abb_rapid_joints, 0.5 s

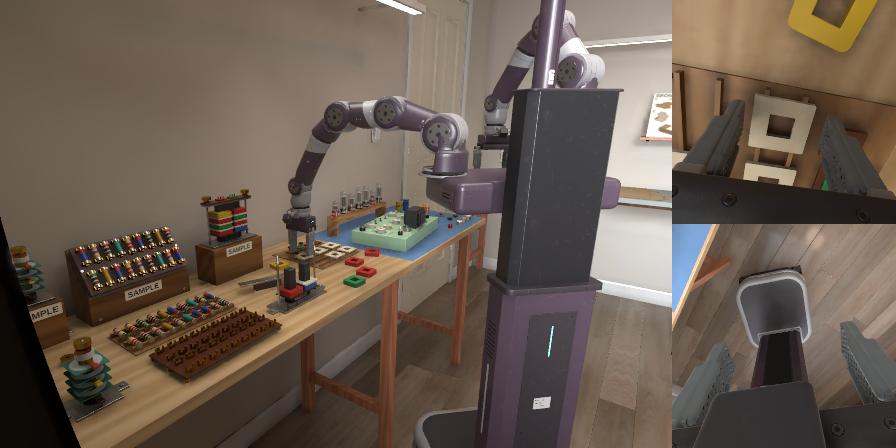R joints -17 3 22 121 0 34 17, 335 -101 303, 0 0 -100, 0 -100 0, 94. L joints 51 71 10 70 -1 29 -95, 357 558 40, -1 0 -100, 70 71 0, 65. Torso joints 821. Base. Camera -1019 647 498, 96 -15 -26, -15 -99 0
T_ROB_R: MoveAbsJ [-17.4,3.0,22.0,121.0,0.0,34.1,17.3], vmax, fine, tool0;
T_ROB_R: g_MoveTo 94.0;
T_ROB_L: MoveAbsJ [50.9,70.8,10.3,70.2,-0.8,28.6,-94.9], vmax, fine, tool0;
T_ROB_L: g_MoveTo 64.8;
Set_torso [820.6];
Set_base [0.0,0.0,0.0];

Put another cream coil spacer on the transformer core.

T_ROB_R: MoveAbsJ [-17.4,3.0,22.0,120.9,0.0,34.1,17.3], vmax, fine, tool0;
T_ROB_L: MoveAbsJ [50.9,71.3,10.5,69.9,-0.6,28.1,-95.1], vmax, fine, tool0;
